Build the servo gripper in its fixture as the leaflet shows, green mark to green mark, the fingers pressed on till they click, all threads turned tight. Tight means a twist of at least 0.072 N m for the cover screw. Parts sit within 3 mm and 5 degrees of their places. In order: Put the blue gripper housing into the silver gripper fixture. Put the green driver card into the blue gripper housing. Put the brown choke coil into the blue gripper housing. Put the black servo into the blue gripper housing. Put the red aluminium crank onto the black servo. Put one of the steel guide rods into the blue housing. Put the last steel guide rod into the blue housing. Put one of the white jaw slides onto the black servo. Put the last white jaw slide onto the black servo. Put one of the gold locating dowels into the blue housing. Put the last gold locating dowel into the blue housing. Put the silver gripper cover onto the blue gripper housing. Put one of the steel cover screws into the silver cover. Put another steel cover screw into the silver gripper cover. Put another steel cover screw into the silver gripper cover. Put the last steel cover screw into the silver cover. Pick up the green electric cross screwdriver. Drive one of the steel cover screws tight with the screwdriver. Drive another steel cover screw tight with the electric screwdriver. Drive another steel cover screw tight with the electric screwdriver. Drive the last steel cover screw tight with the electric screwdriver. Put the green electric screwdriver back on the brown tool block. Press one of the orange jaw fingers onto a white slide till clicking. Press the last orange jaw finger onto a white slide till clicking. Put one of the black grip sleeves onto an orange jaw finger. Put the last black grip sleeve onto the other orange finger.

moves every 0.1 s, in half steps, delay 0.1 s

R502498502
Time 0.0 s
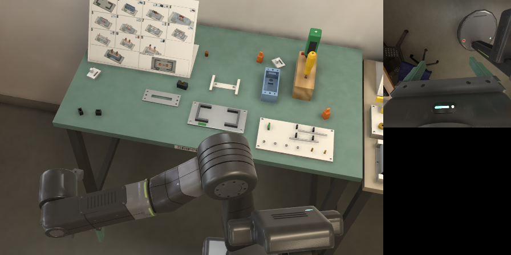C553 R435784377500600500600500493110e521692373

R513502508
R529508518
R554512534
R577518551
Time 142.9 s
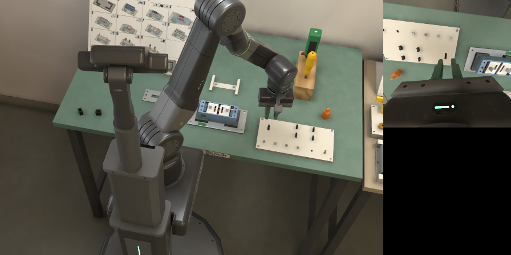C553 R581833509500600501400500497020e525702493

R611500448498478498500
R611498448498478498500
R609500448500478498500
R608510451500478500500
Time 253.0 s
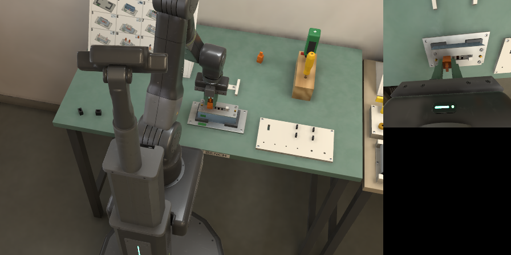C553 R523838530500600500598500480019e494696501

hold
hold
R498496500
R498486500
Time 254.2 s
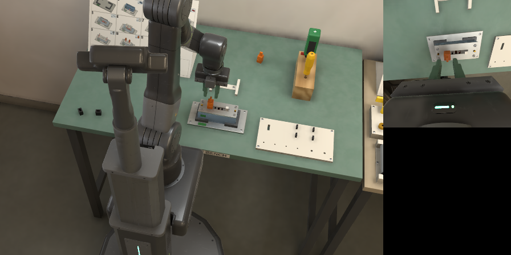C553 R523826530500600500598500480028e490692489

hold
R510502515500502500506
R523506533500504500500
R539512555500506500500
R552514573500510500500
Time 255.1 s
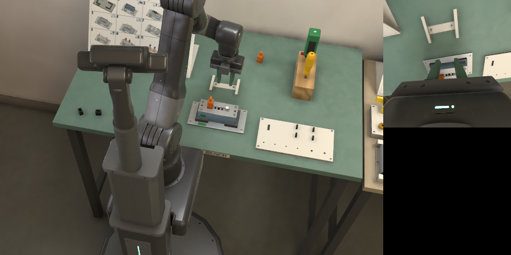C553 R540831553500600499595500470034e503702511

R567516593500512498500
R565518593500512500500
R565518593502512500500
R567516593502512500500
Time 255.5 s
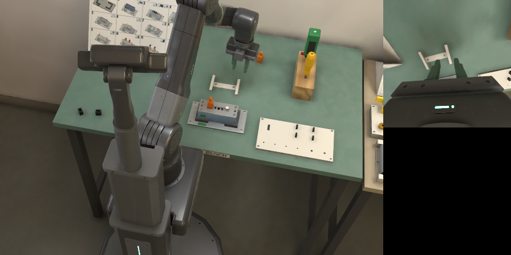C553 R555835574500600499592500461034e512714526

R567514591502512498500
R563516589502512498500
R553514579502510500500
R544510562502508500500
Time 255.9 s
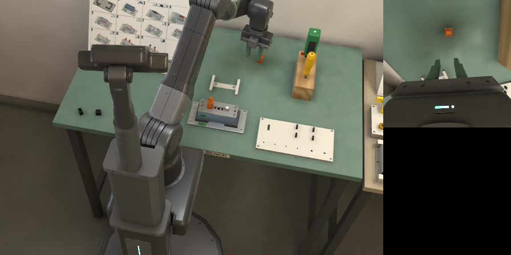C553 R569839594500600499588500453034e520728538

R531506544502506500500
R518504527
R508500513500502498500
hold
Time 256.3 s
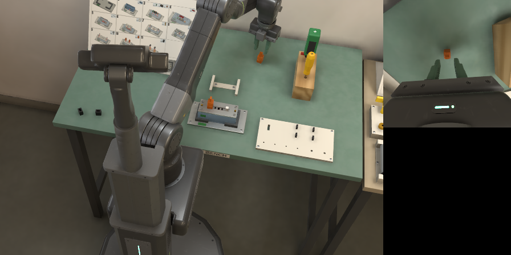C553 R575841602500600500587500450034e523735542

hold
R498498498502500500500
hold
hold
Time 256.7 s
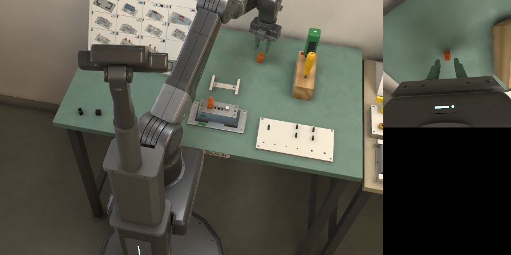C553 R576840602500600500586500449034e523734542

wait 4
R498496498
hold
hold
hold
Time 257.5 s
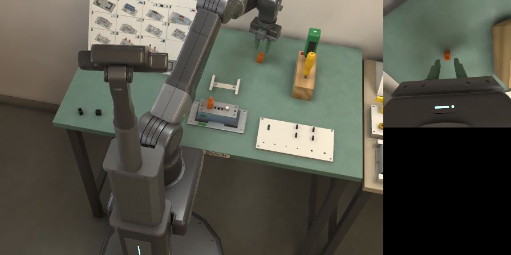C553 R575840602500600500586500449034e523734542

R498514498500502500500
R498532498
R498540498500502500500
R498540498
R498534498
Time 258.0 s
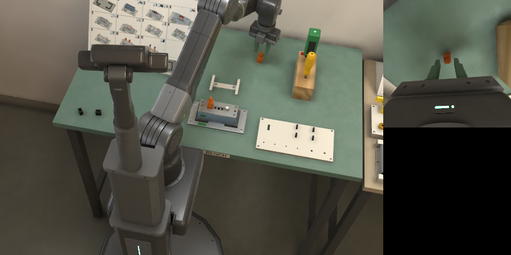C553 R575847603500600500586500448034e524738544

R498528498
R498516498
hold
hold
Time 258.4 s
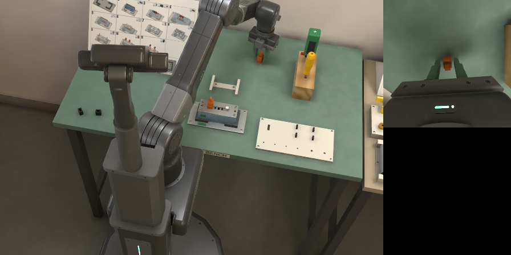C553 R575852602500600500586500448034e525740545

hold
R498498500500500500466
hold
hold
hold
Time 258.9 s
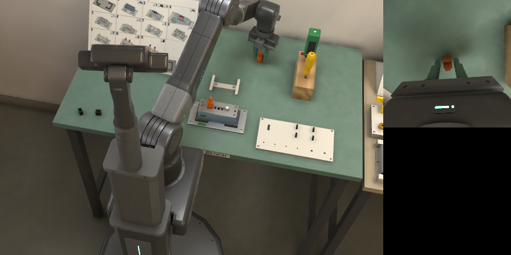C553 R575852603500600500586500448033e525740545

hold
hold
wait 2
R499488496
R499468496
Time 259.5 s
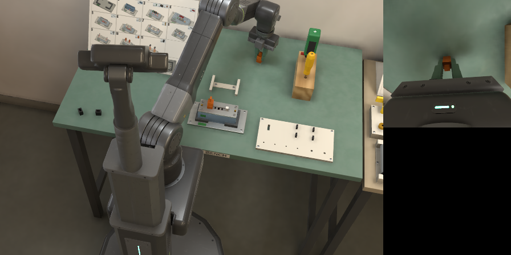C553 R575852603500600500586500448019e525740545

R494442489500504500500
R486418474500512500500
R475418445500524500500
R462438415500538500500
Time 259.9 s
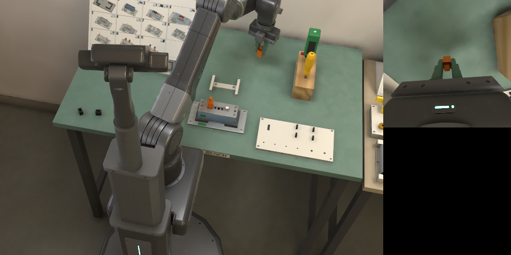C553 R573837597500600500580500440019e521728537

R453466394500548500500
R450486386498552500500
R449496384498552500500
R449498384500552500500
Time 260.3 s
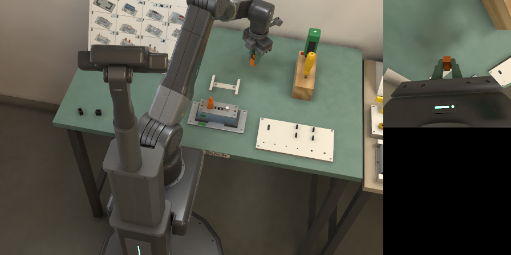C553 R563833573501600500553500415019e514713523

R449498384500552500500
R449498384500554500500
R449500384498552500500
R449498384498552500500
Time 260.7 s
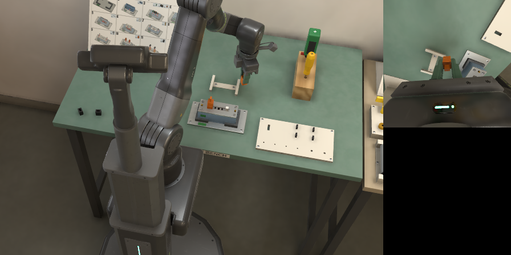C553 R552833549501600500516500401019e508702509

R453498394500548500500
R459498409500542500500
R469500430498532500500
R478500453498522500500
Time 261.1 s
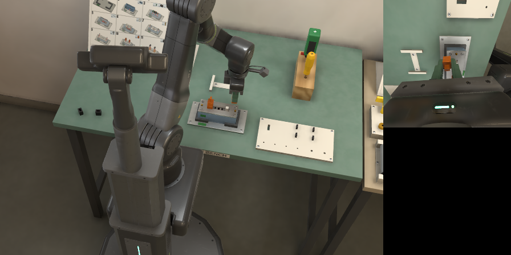C553 R543833529501600500485500401019e503697498

R488500474500512500500
R494498489
hold
hold
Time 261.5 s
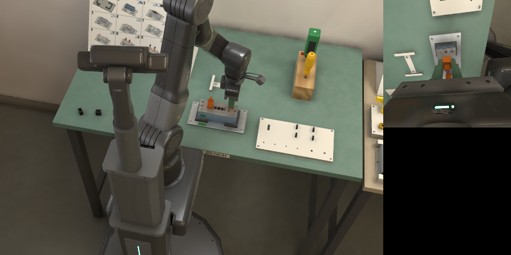C553 R542833526501600500479500402019e502696496

R500500500
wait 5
R500500500
hold
hold
hold
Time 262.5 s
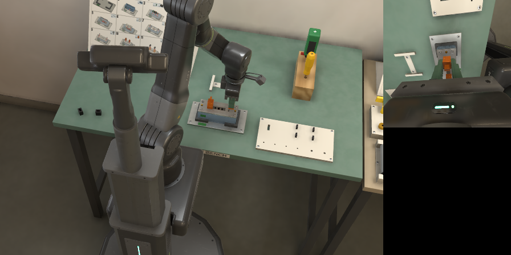C553 R542833526501600500480500402019e502696497

R490500502
R482502503500498500500
R482502503
R486504502500498502500
R492506501
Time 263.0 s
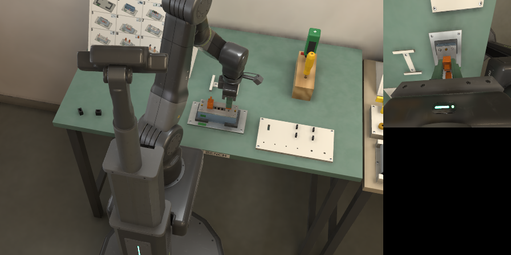C553 R539833527501600500481500402019e501696497

R498506502
hold
R498500500
R496500499
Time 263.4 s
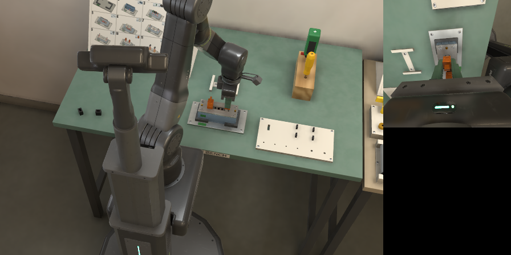C553 R539835527500600500481500402019e501696498

R497500496
R499500496
R502502498
R500502500
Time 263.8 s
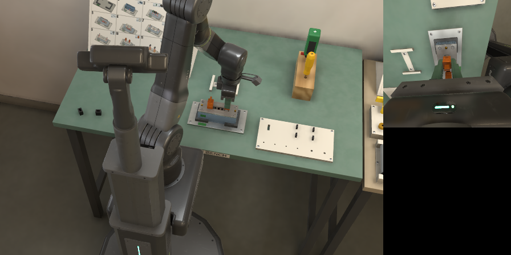C553 R538835527500600500481500402019e502696498

R498502500
R498504500
R500508500
R500510498
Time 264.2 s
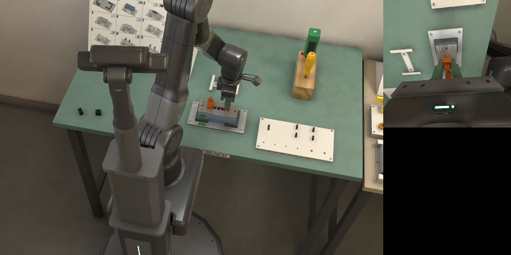C553 R538836527500600500481500402019e502697500

R498510498
R498506498
hold
hold
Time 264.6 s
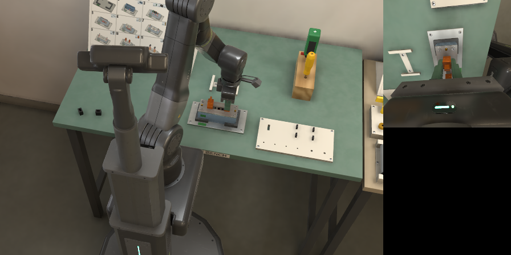C553 R539837527500600500481500402019e503697501

hold
R500506500
R500510500
R498514498
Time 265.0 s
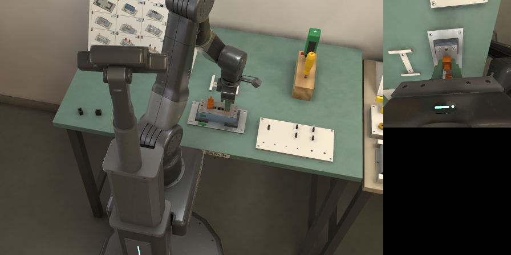C553 R539837527500600500481500402019e503698501

R498516498
R498516498
R498514498
R498508498
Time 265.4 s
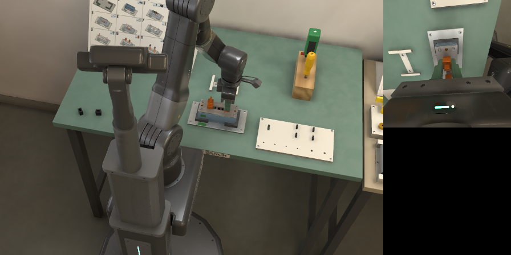C553 R539838527500600500481500402019e503698501

R498500498
R498496498
R498494498
R500494500
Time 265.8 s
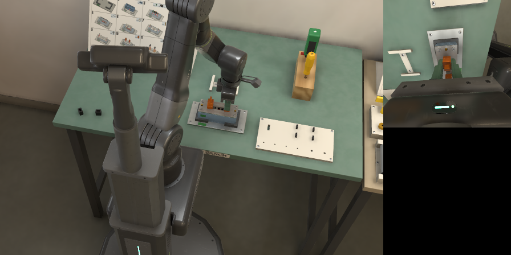C553 R538837527500600500481500402019e503697500

hold
hold
hold
R498498498
R498502498
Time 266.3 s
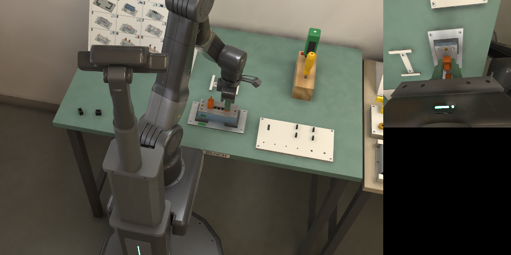C553 R539837527500600500481500402019e503697501

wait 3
R500500498500500500510
R500500498500500500509
hold
hold
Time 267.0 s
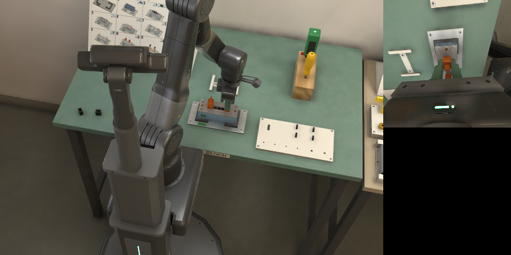C553 R539838527500600500481500402019e503698501

hold
hold
R498492500
R498478500
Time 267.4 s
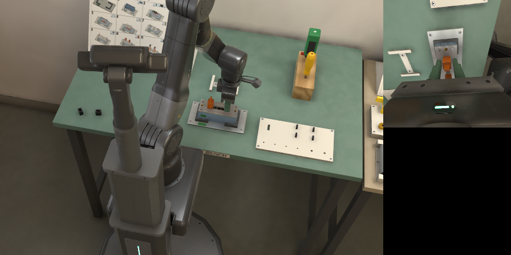C553 R539837527500600500481500402028e503697500

R498466498
R498456498
R498458498
R500468500
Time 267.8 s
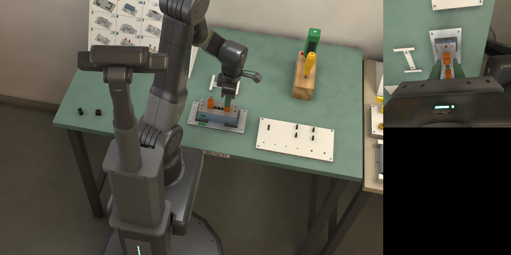C553 R538829527500600500481500402028e498694493

R500482500
R500492500
hold
hold
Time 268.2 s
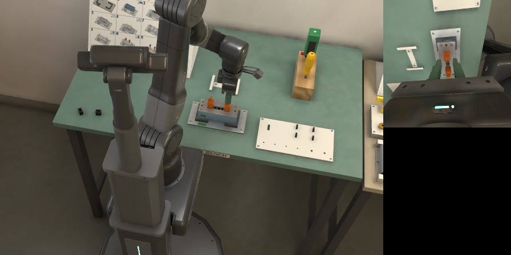C553 R539827527500600500481500402028e497693491

hold
R478500503500496498506
R455500507500494498500
R423498514500490500500
R400500522500486500500
R384500524500484500500
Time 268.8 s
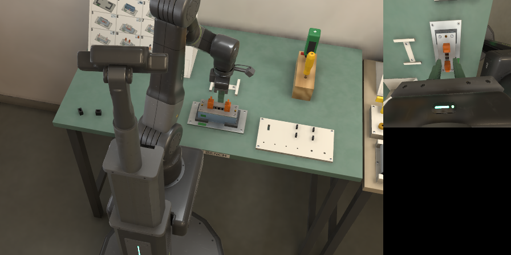C553 R527827529501600499487500401034e490692490

R378500523500482502500
R376500524500482502500
R376500526502482502500
R374500522500482502500
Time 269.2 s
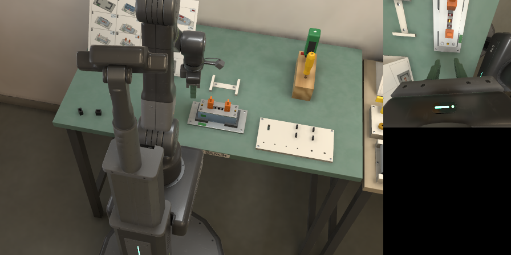C553 R501827535501600499500499400034e480691487

R373500516500482502500
R374500512500482502500
R374500508501482504500
R373500502501482504500
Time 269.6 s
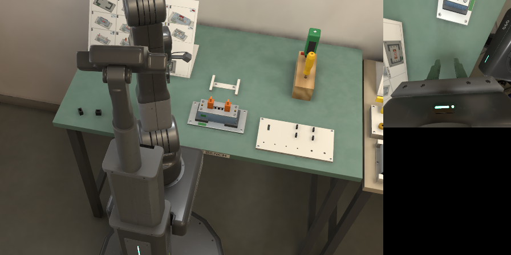C553 R474827538502600500513500401034e472691487

R372500496500482502500
R373500492500482502500
R375500487498482502500
R376500483498484502500
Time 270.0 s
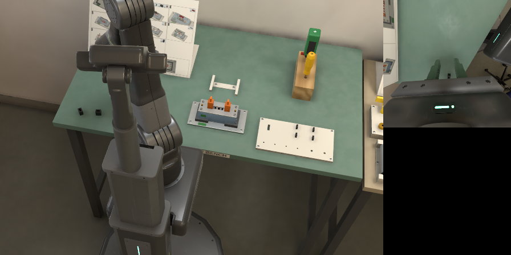C553 R447827537502600500526500403034e462693487

R376500481500484502500
R375504479500482502500
R377512479498482502500
R390538483499484504500
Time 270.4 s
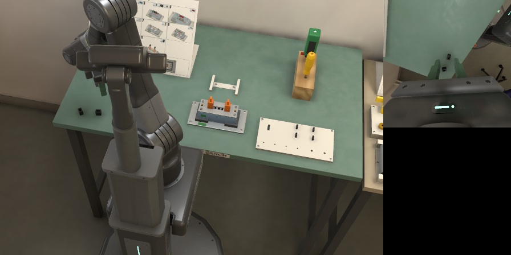C553 R420828533502600500538500408034e449696488

R411564488500488502500
R444578493500492502500
R473580496
R494562499
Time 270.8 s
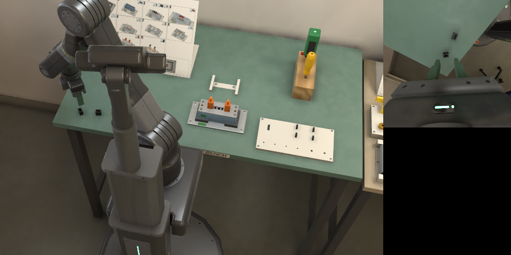C553 R404841531501600500545500411034e432705494

R500540500
R502518500
R502506500
hold
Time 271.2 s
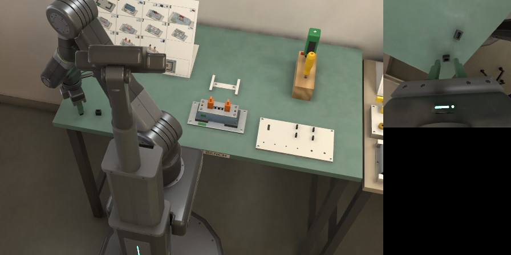C553 R404849531501600500545500411034e428708497

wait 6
R504500499
hold
hold
R502498500
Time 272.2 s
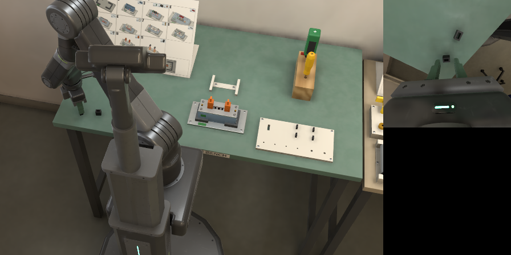C553 R404849531500600500545500411034e428708497

hold
R502500500
R502512502
R501524504
R501528504
R502524500
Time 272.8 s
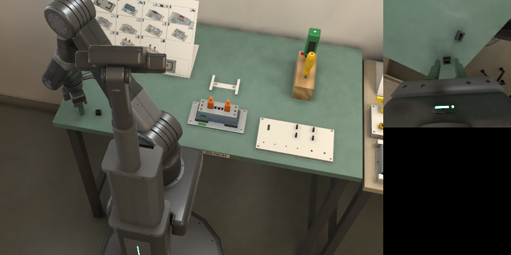C553 R404853532501600500545500411034e425711499

R502512500
hold
R502498500
hold
R502500500500498500466
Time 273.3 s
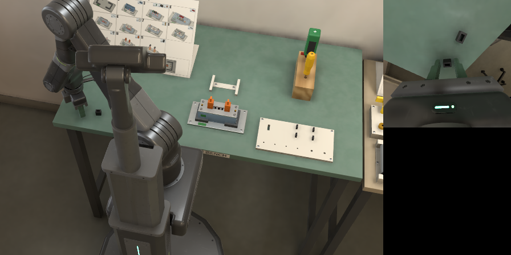C553 R404855532500600500545500411034e424712500

hold
hold
hold
hold
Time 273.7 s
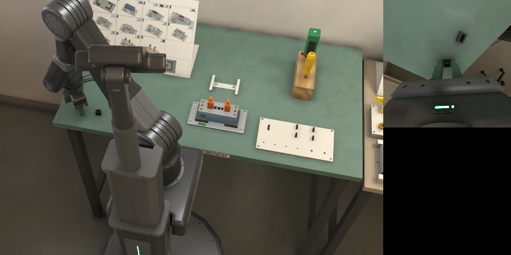C553 R404855532501600500546500411020e424712500

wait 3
R502494498
R502478498
R502456500
R502424500
R504398499
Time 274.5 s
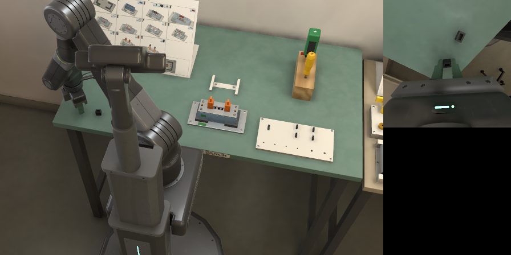C553 R404849532501600500546500411020e431706496

R520386499500504500500
R542392499500508500500
R577418498498512500500
R605450498498516498500
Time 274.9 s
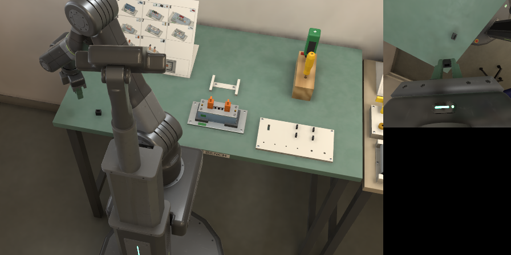C553 R410825532500600500543501410020e451695485

R623478497500520498500
R627494498502522498500
R629500498500522498500
R631500498500520498500
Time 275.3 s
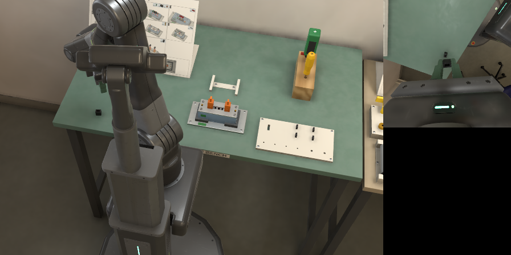C553 R435821531500600500529500404020e466691479

R631500498502520498500
R629502496502522498500
R629502496500522498500
R629502498500522498500
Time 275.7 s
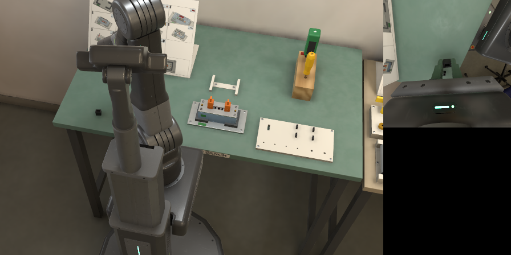C553 R463821530500600500514500401020e476689474

R629500498500522498500
R629500498499520496500
R629500498499520496500
R629502498499520496500
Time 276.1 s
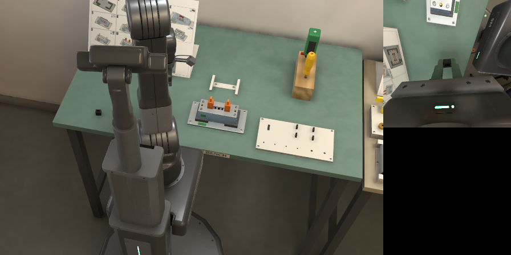C553 R490821530499600500499500400020e480689474

R629502498500522498500
R625504499500520498500
R611510499499518496500
R591516498499514496500
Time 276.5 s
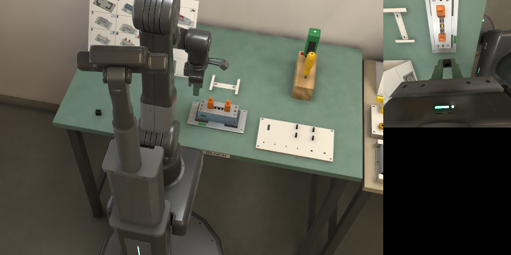C553 R516821529499600500484500401020e486690482

R559522499500510498500
R530524499500506498500
R510516500
R502506500
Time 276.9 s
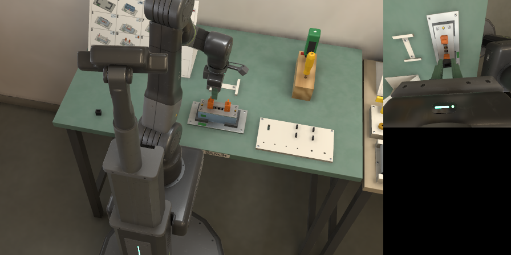C553 R527825529500600500477500403020e491692488

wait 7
R498500498
hold
hold
hold
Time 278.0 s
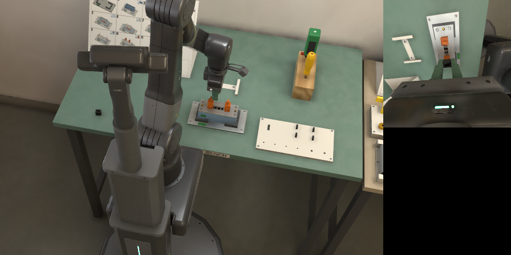C553 R527826529501600500477500403020e491692489

R490500502
R481502505500498500500
R479504505
R485504504
R492504503
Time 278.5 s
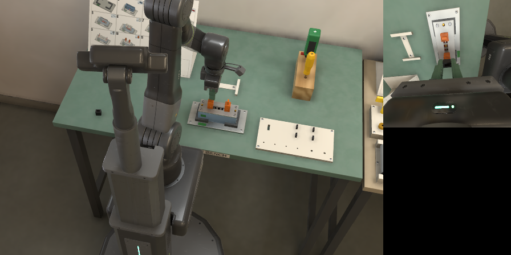C553 R524827530501600499478500402020e490692489

R498504500
R500504500
R498502500
R498500498
